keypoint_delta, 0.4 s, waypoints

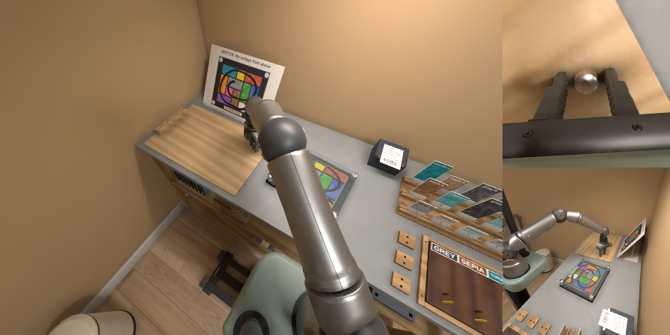R 14 669 586, 0 100 0, 48 0 -88, 39. Base. Camera 690, 0 82 57, 100 0 0

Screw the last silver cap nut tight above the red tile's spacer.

R500499500519500466481500534
